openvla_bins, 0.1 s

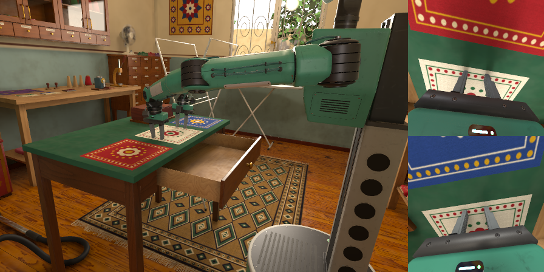R -128 -58 1359, -9 98 19, 91 15 -38, 39. L -223 1 1166, 2 91 41, -91 -16 39, 40. Base. Camera 1148, 4 -95 -29

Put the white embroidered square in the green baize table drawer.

128 129 128 128 128 128 91 128 129 129 128 128 128 92 128 128 128
